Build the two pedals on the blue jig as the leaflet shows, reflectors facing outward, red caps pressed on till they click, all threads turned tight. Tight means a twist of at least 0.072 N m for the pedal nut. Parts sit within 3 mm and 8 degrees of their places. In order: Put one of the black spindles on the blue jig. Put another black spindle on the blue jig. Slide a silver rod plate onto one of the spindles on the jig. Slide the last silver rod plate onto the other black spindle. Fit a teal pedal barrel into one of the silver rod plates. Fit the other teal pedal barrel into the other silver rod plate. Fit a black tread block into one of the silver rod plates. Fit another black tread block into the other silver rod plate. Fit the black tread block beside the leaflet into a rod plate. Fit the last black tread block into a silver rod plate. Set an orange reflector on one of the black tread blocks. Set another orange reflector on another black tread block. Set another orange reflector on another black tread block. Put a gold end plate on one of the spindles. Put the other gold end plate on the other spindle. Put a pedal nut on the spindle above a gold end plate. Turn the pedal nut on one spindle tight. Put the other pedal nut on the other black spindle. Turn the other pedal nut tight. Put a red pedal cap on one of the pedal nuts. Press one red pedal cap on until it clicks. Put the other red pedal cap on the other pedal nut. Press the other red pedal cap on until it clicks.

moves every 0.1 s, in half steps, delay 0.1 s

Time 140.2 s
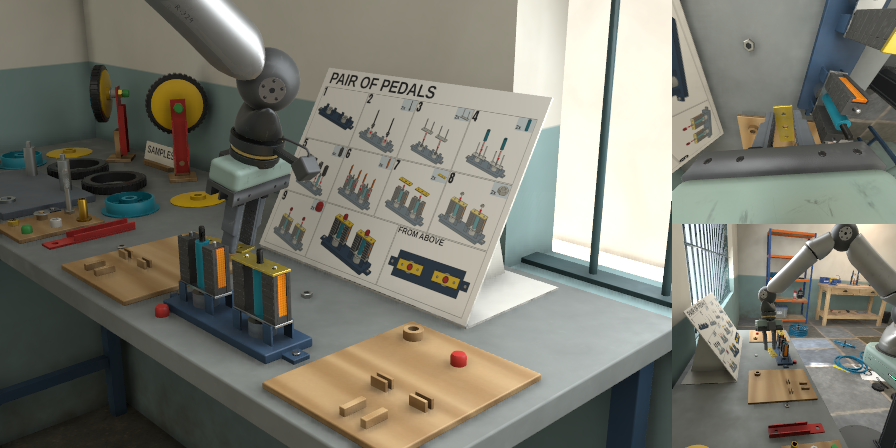C518 R466592516478596517440500420026e415479478

R487424454500520500500
R483440440499520502500
R483468434499518502500
R483492440500514500500
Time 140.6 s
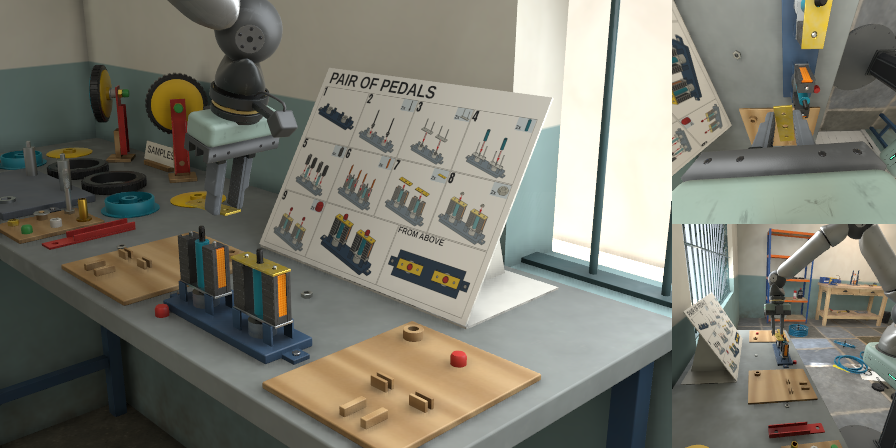C518 R463579504481596520429500430026e405469470

R489508456500508500500
R493512475500504500500
R497508489
R499502497
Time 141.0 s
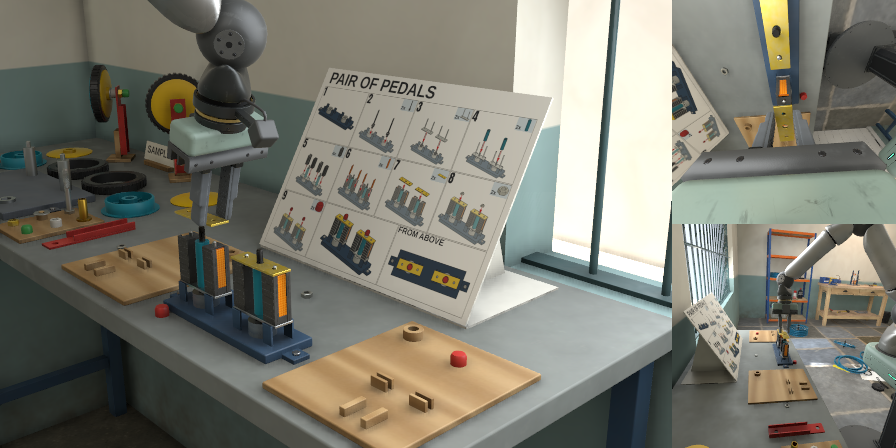C518 R461581497482596521426500433026e404467467

hold
hold
hold
R500504500
R500510500500502500500
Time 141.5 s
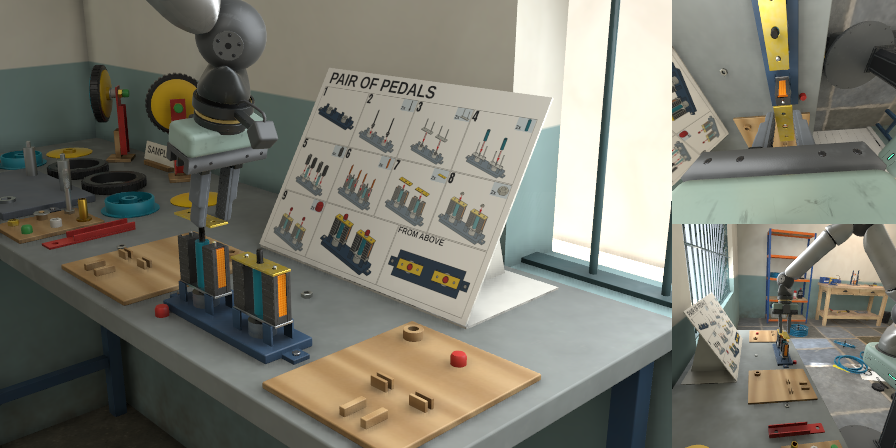C518 R461581497482596521426500433026e404467467

R500512500
R500510500
R500510500
R500508500
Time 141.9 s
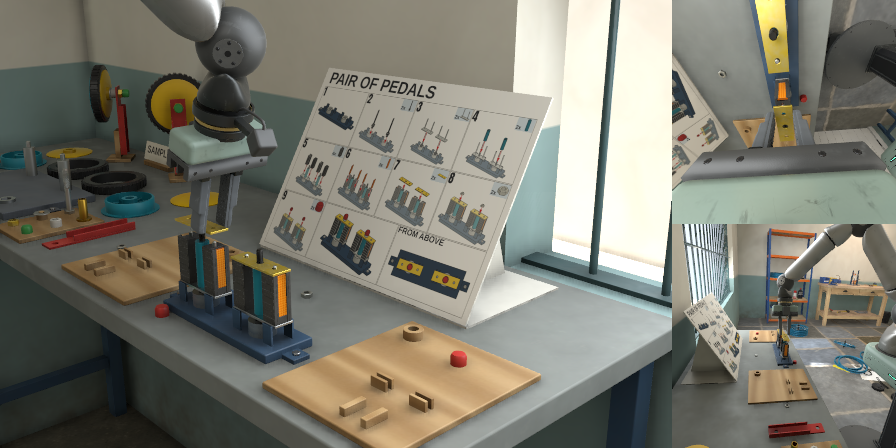C518 R461584497482596521425500434026e405468468

R500504500
R500502500
hold
hold
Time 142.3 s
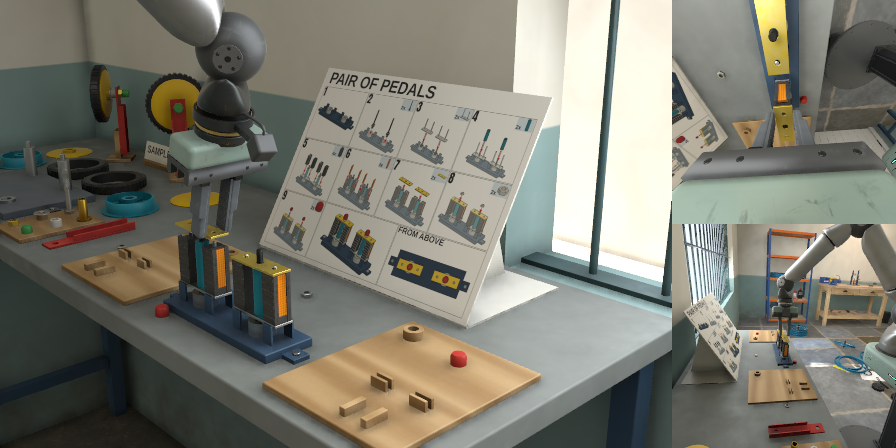C518 R461585497482596521425500434026e406469468

hold
R500504500
R500508500
R500510500
R500510500
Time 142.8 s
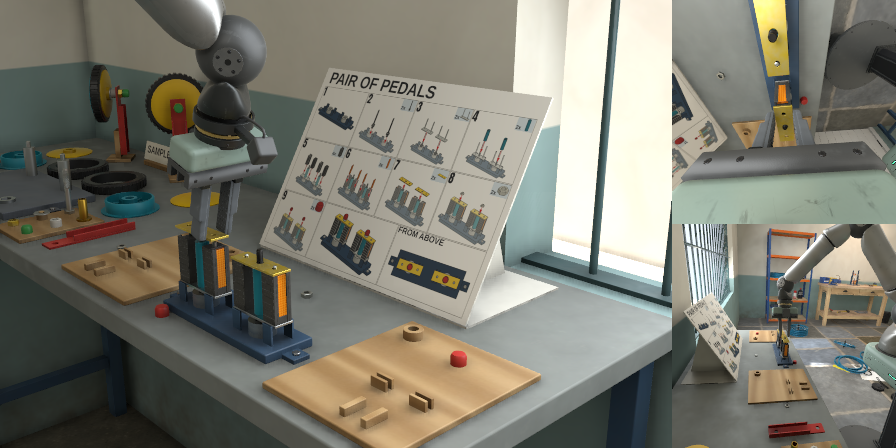C518 R461586497482596521425500433026e406469468

R500510500
R500508500
R500506500
R500502500
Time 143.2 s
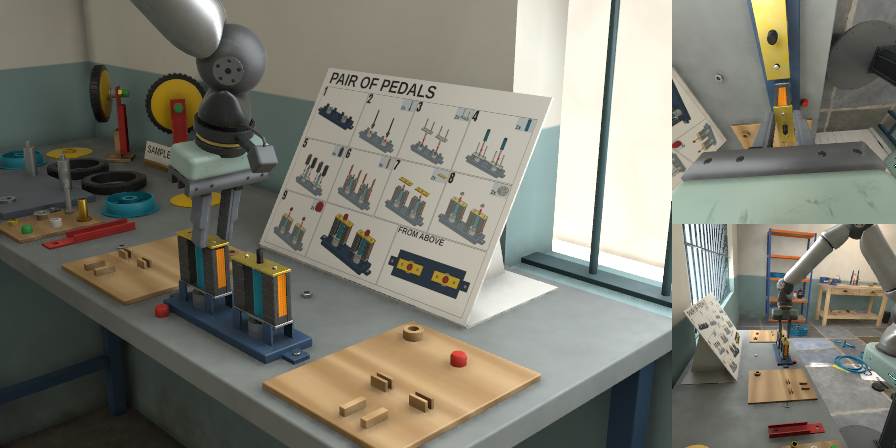C518 R461588497482596521425500434026e407470468

hold
hold
R500500500500500500510
hold
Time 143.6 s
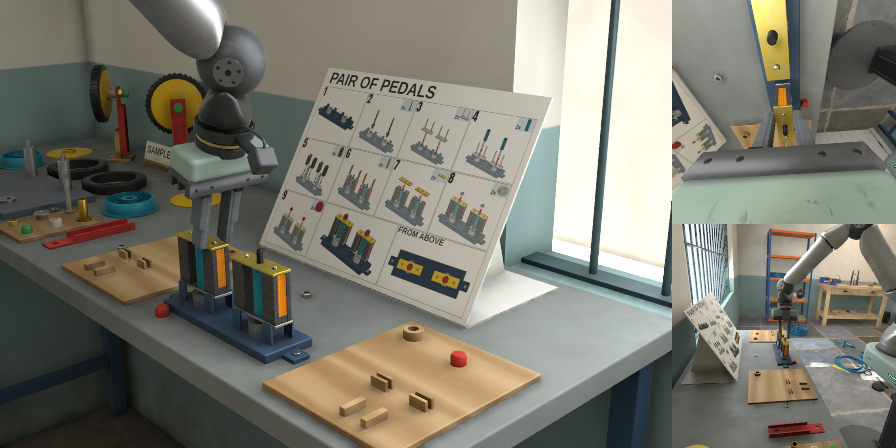C518 R461588497482596521425500434026e407470468

hold
hold
R500496500
R500480500
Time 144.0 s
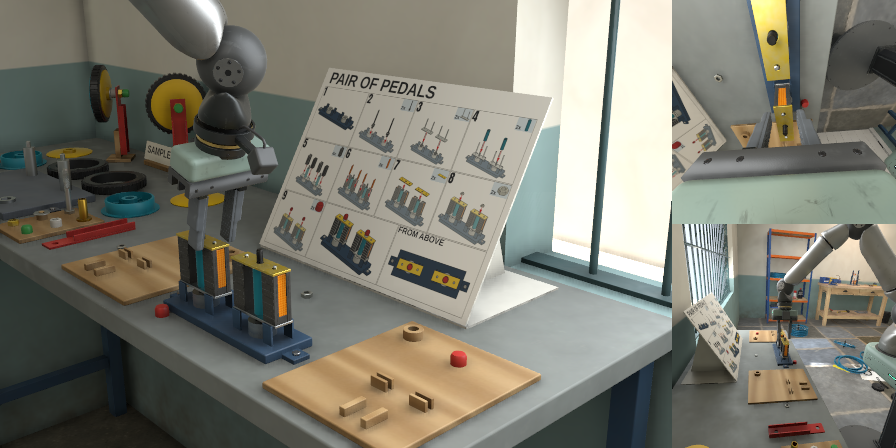C518 R461588497482596521425500434036e407470468

R502464501500498500500
R511466506498482499500
R522478511497462497500
R536496520496438494500
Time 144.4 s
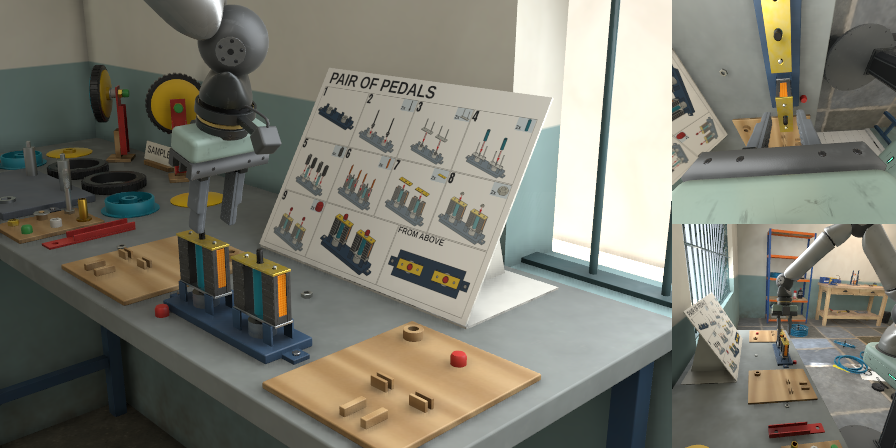C518 R463581498481596518432500426036e406469469

R546512525495418490500
R548524526495408488500
R545526523496406486500
R545526523500406485500
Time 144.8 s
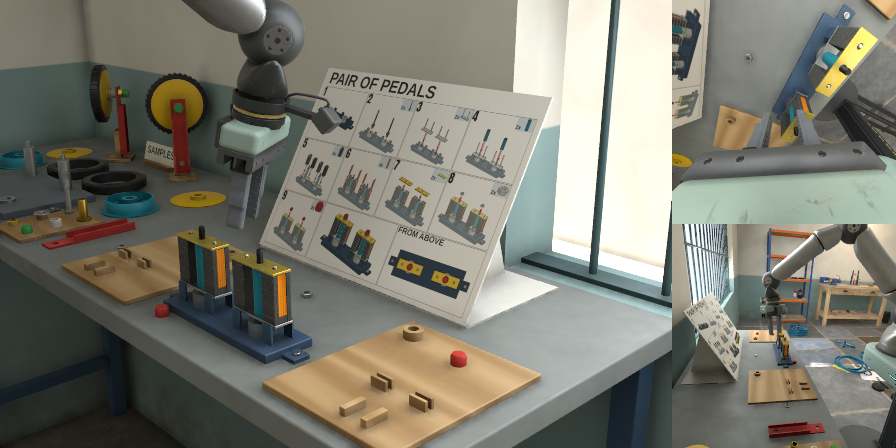C518 R472584503481598502489500401036e414477474

R543528522502406486500
R543532522504406487500
R543534524506406487500e530530491
R541540524507410490500
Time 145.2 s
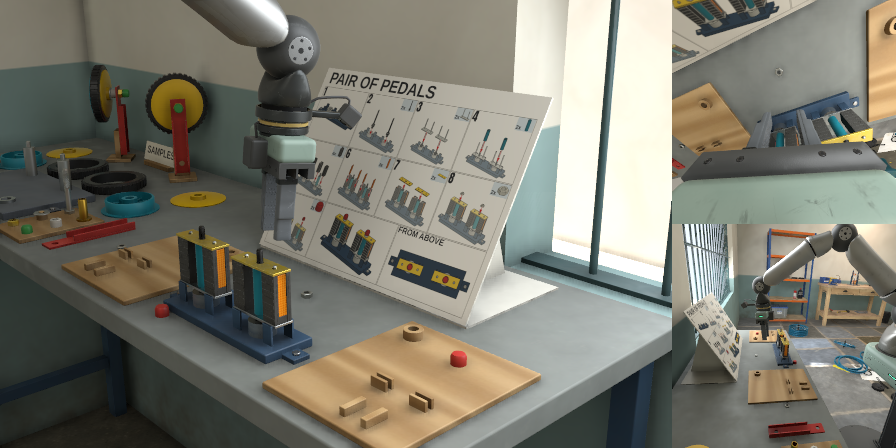C518 R482591509493600495559500419036e421484474

R536544524509418492500
R524538518508440494500
R512528508506464496500
R503514503503484499500
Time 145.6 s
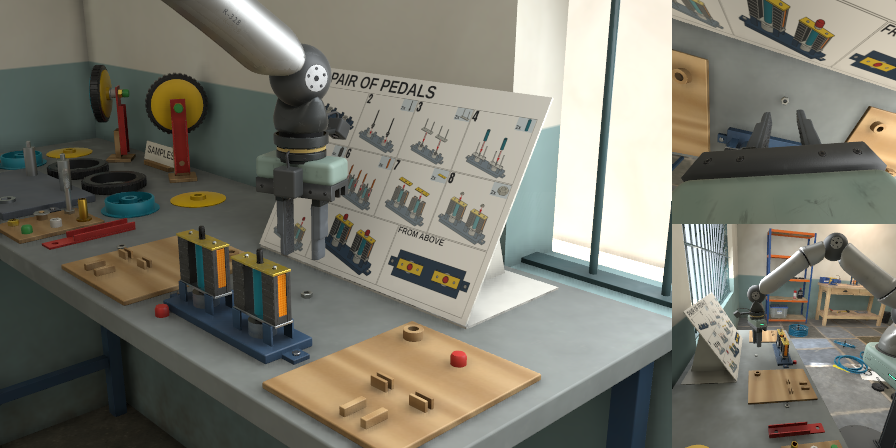C518 R489600513500600499592500461036e426491472

hold
R501500498500500500500
hold
R500502500500500500494
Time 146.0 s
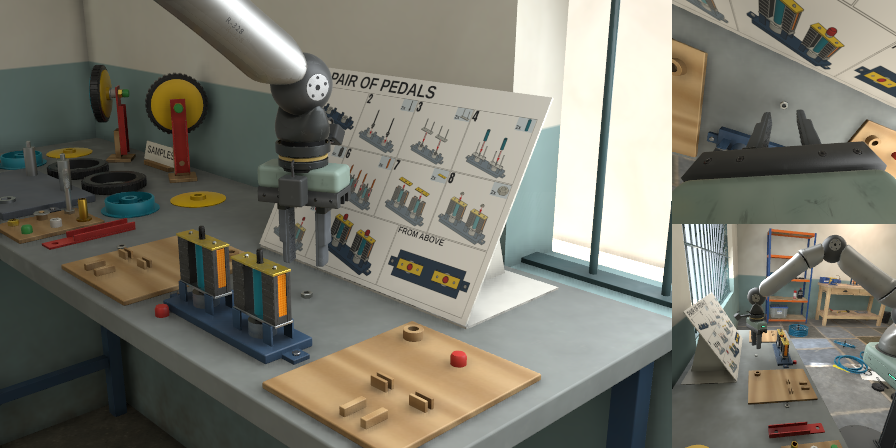C518 R489601513500600500594500465036e427491472

R500514500
R500530500
R500542500500502500500
R500546500
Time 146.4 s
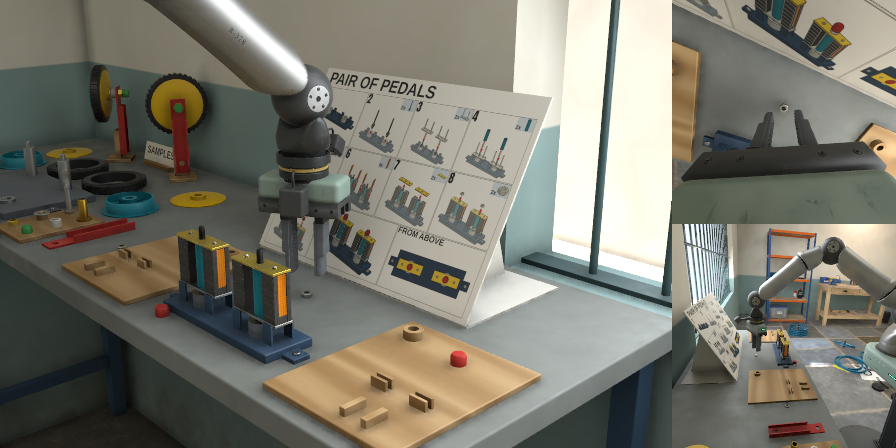C518 R489607513500600500594500465030e429494473

R500536500
R500524500
R500512500
R500504500
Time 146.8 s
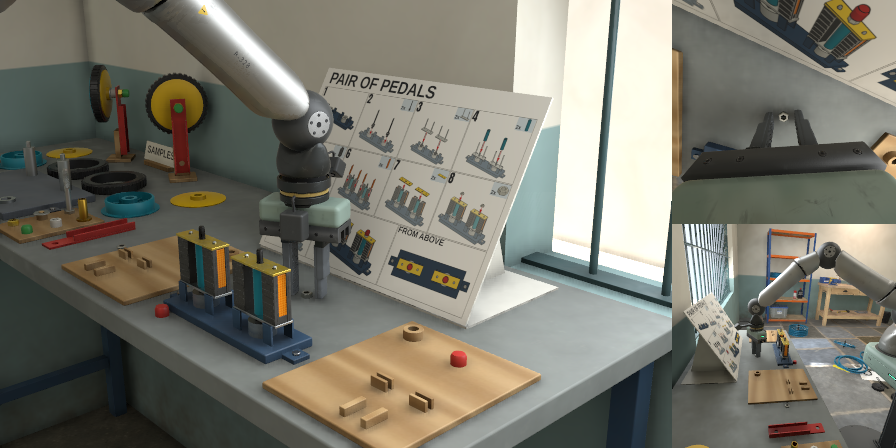C518 R489613513500600500593500464030e430498474

hold
hold
R500500500500500500470
hold
hold
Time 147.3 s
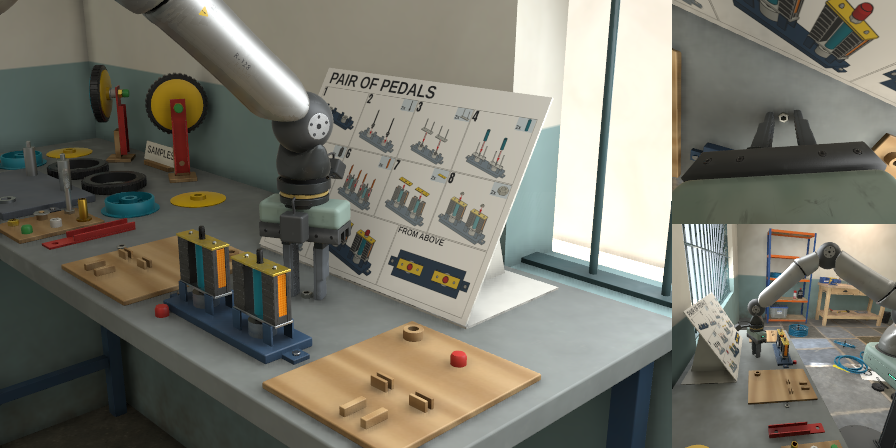C518 R489613513500600500593500464013e430497474

hold
R500496500
R499480497500494500500
R497462491500484500500
R490440472500458500500
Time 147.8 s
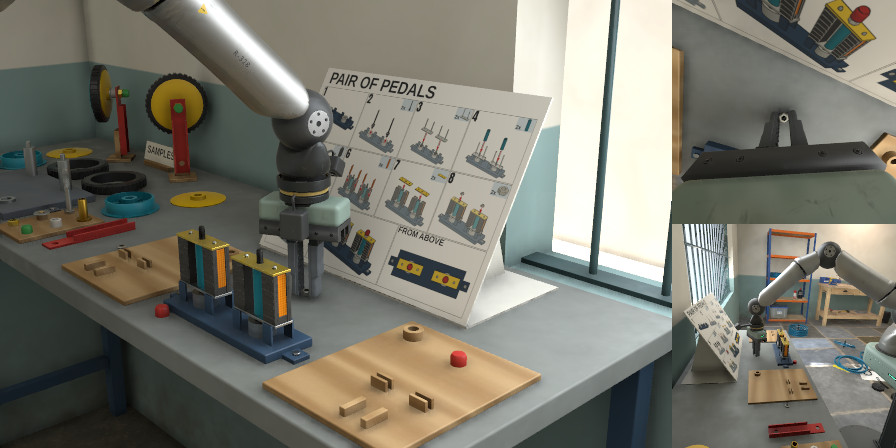C518 R489610513500600500595500468013e429495472

R483426455500432500500
R480424445500418500500
R479432441499410502500
R480438439499406502500
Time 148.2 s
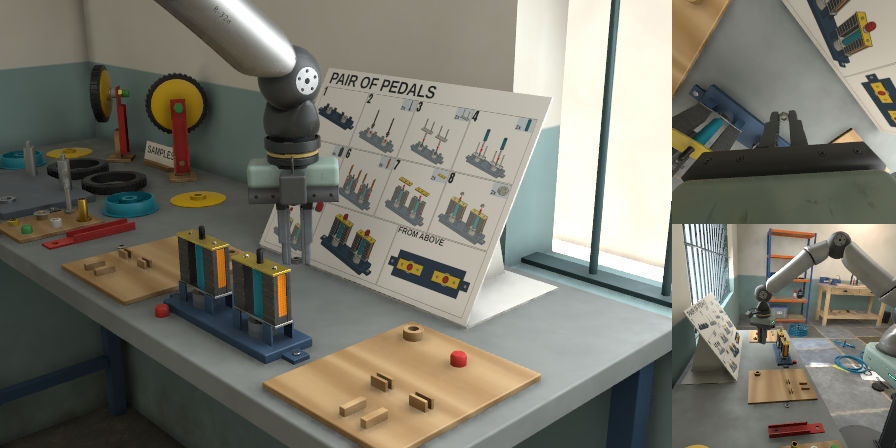C518 R485594502501600500598499521013e423483458

R480440437500406500500e469466425
R476444436500410500500e465470426
R477454434500418500500
R479472441499436502500
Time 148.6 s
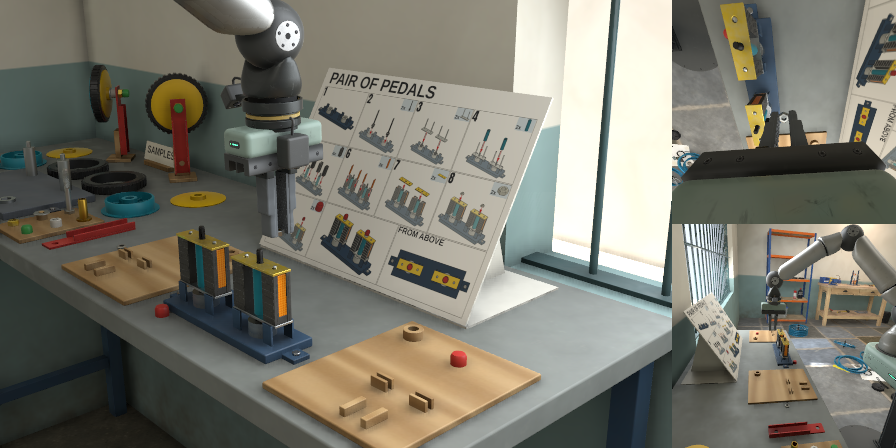C518 R481581488501600500561500579013e415476442

R484492453499454502500
R490510472500470500500
R495520488500482500500
R499516496500490500500
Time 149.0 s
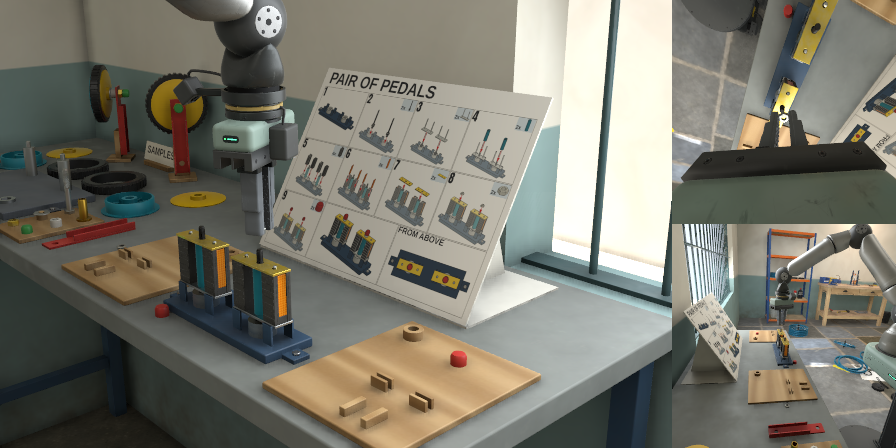C518 R478580479500600500533500594013e413475436

hold
hold
hold
hold
R499504502
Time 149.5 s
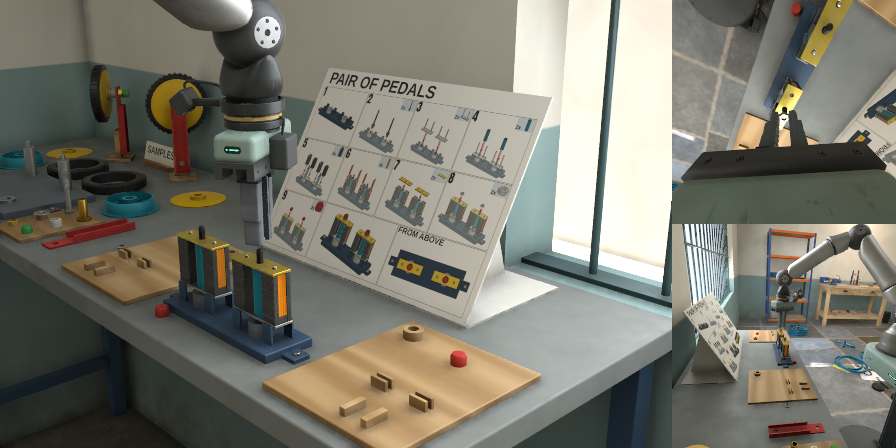C518 R478582479500600500530500595013e413476436

R501508503
R500510500
R501510498
R500510500
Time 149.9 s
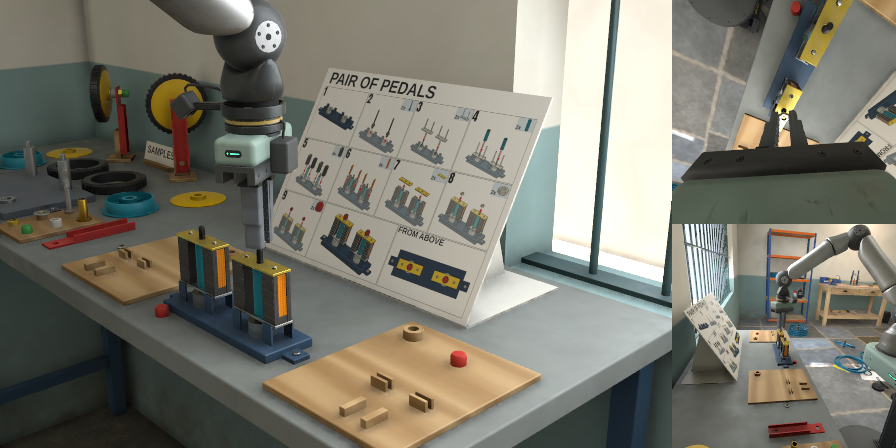C518 R478583479500600500530500595013e414477436

R500510500
R500510500
R500510500
R500510500
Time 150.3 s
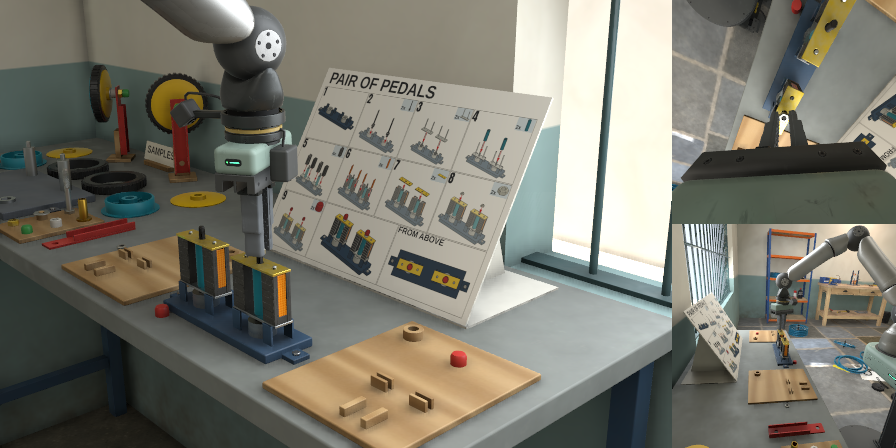C518 R478586479500600500530500595013e415477436

R500508500
hold
R500502500
hold
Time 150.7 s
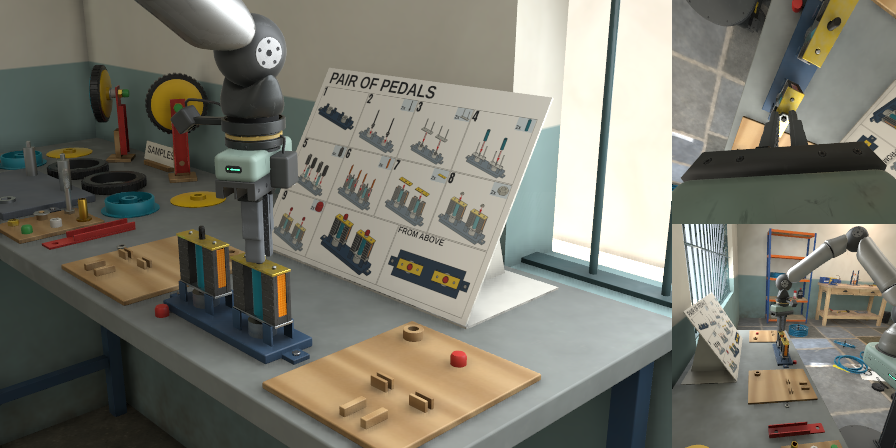C518 R478587479500600500530500595013e415478436

hold
R500502500500546500500
R500502500500592500500
R499502502500608500500
R500502500500608500500
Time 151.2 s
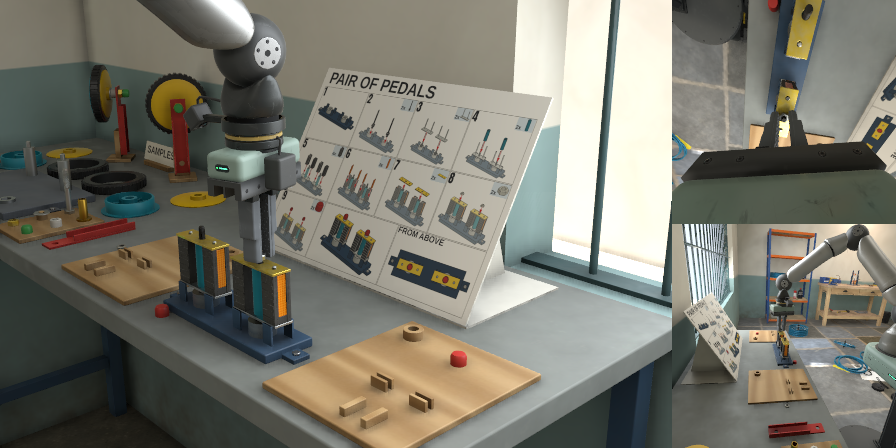C518 R478587479500600500569500572013e414475442

R500502500500608500500
R500502500500608500500
R500502500500606500500
R500502500500606500500e497494528
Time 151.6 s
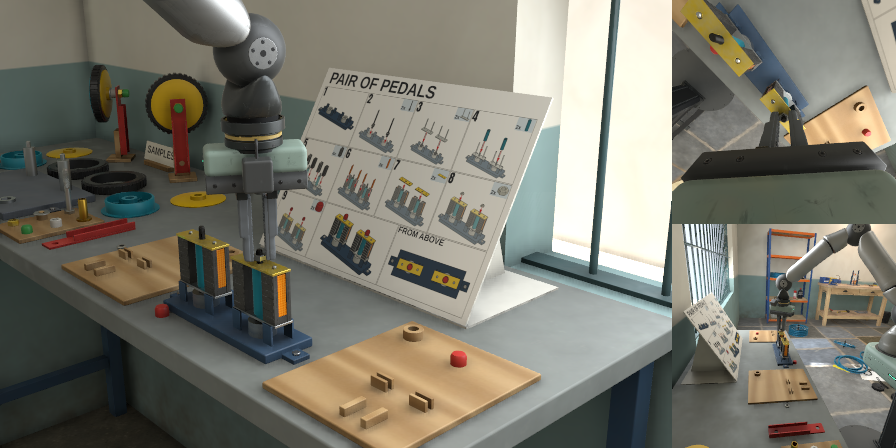C518 R478587479500600500600500497013e412472450

R500504500502608501500
R500504500502608501500
R499504502500608500500
R499504502499608502500
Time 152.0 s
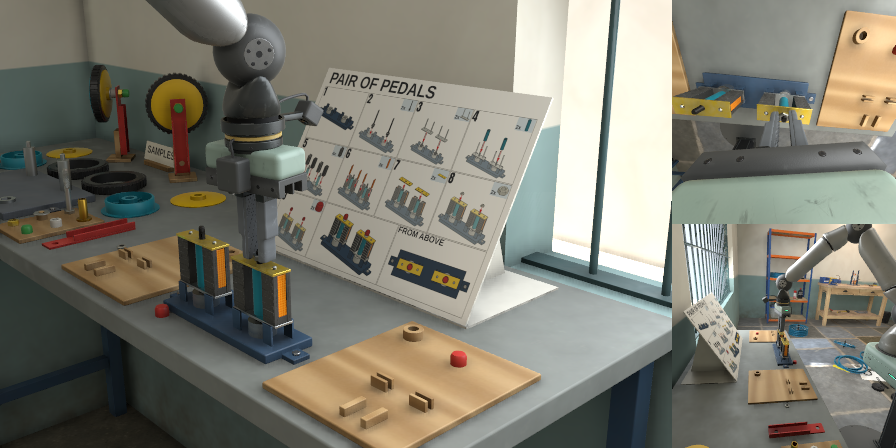C518 R478587479500600500565500424013e411471457

R500504500500606500500
R500504500500606500500
R500504500502608501500
R500504500502608501500
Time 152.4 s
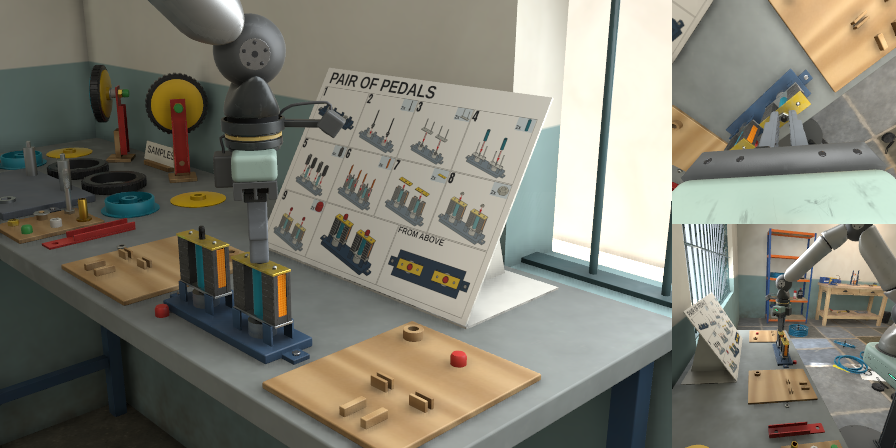C518 R478587479500600500488500401013e409470465

R499504502500608500500
R499504502499606502500
R500504500500606500500e498504527
R500504500500608500500
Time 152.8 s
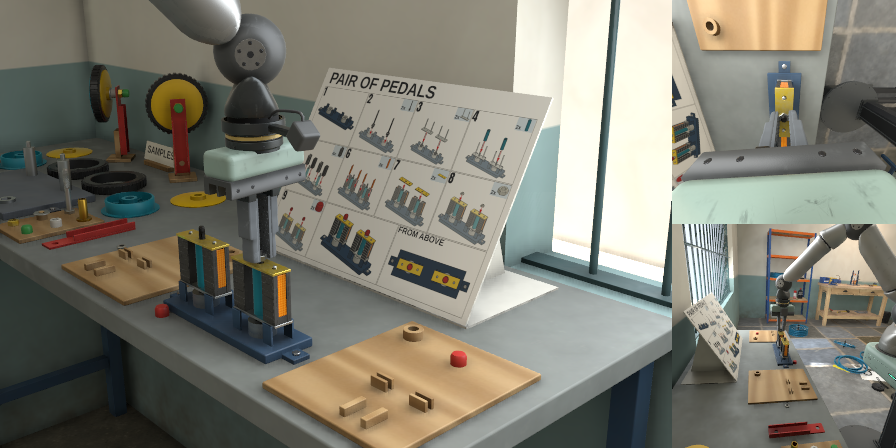C518 R478587479500600500419500442013e408471472

R498504499502608501500
R499504502500608500500
R499504502500608500500
R499504502500600500500
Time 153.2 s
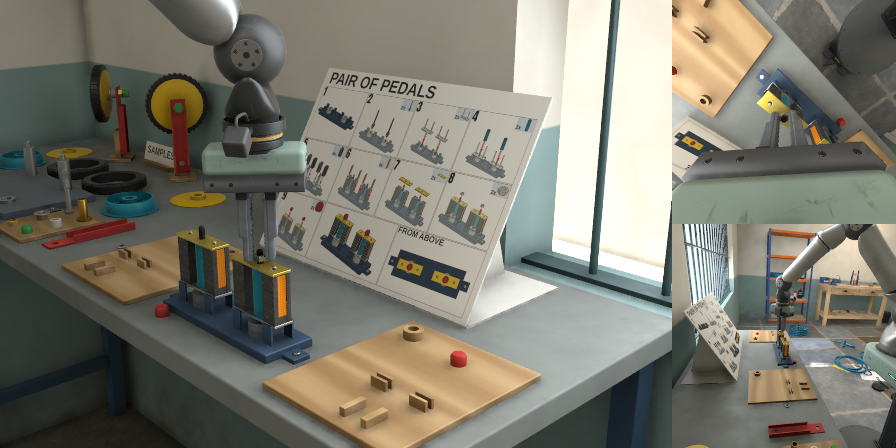C518 R478587479501600500402501521013e406472479

R498504499500560500500
R498504499500520500500
hold
R500504500
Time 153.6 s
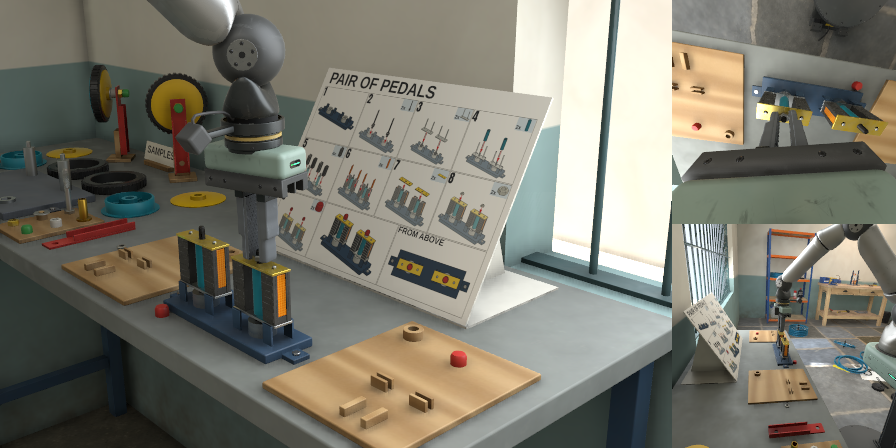C518 R478587479501600500417501556013e406472482

R500500500500500500500
hold
hold
hold
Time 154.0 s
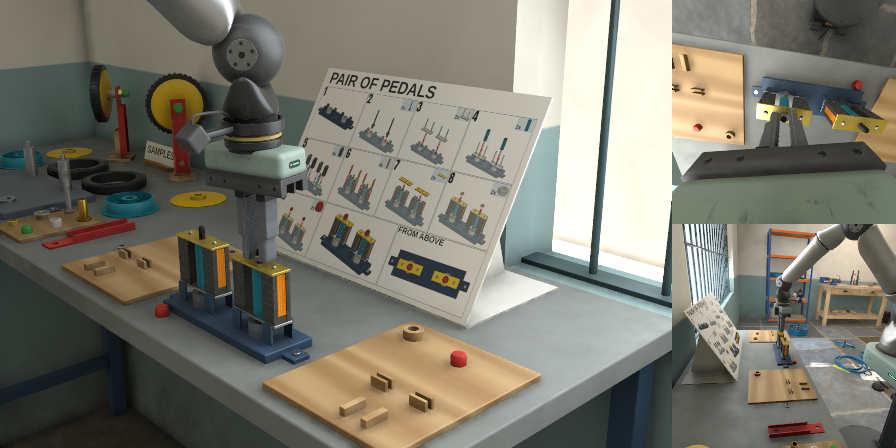C518 R478587479501600500418501557013e406472482

hold
R500500500500500500510
R500500500500500500507
hold
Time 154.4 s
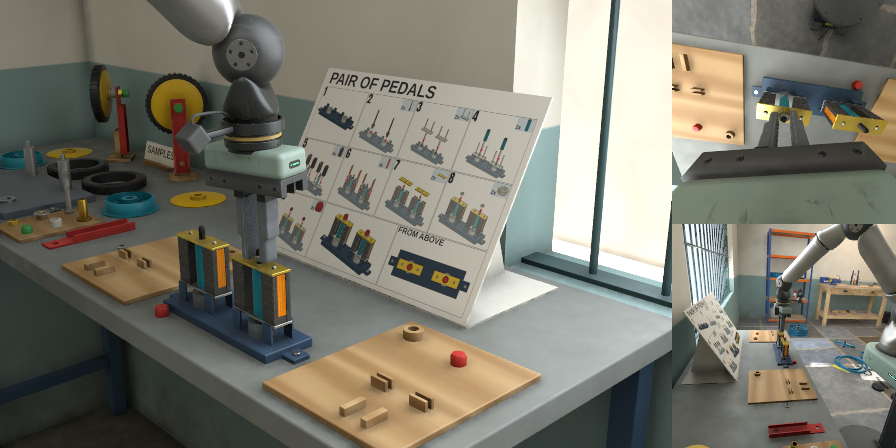C518 R478587479501600500418501557023e406472482

hold
R500502500499476502500
R500502500499430502500
R500502500500398500500
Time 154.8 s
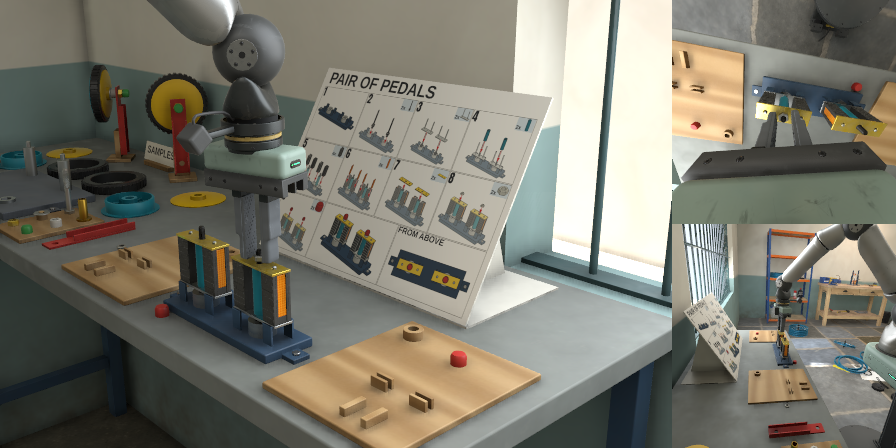C518 R478587479500600500410500543020e407472480

R500500500500388500500
R500502500500388500500
R500500500500388500500
R500500500500388500500
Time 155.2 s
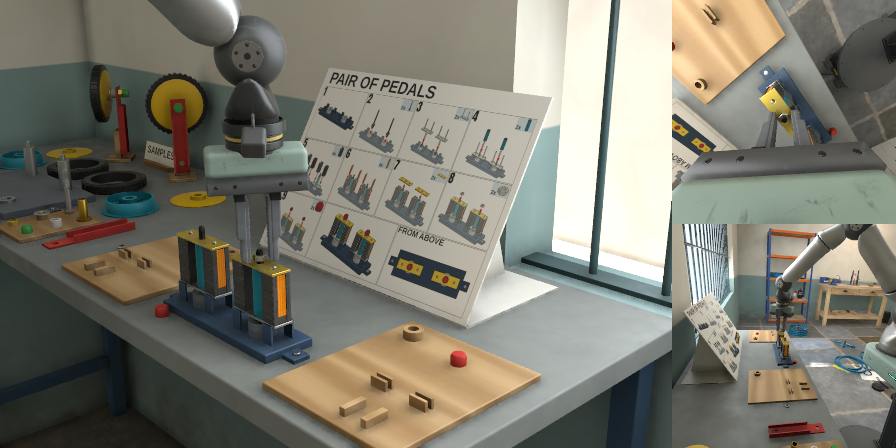C518 R478587479500600500408500460020e408471472

R500500500500388500500
R500500500500388500500
R500500500500386500500
R500500500500386500500e508502461
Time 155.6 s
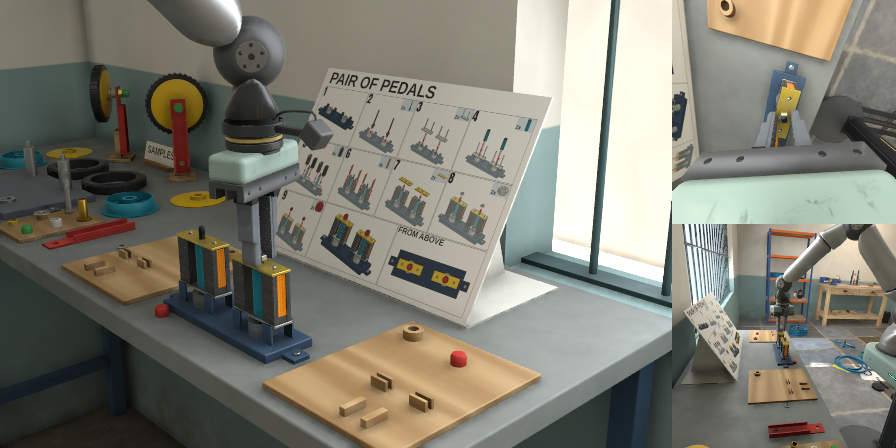C518 R478587479500600500471500404020e409471465

R500500500500388500500
R500500500500388500500
R500500500498388499500
R501500498498388499500
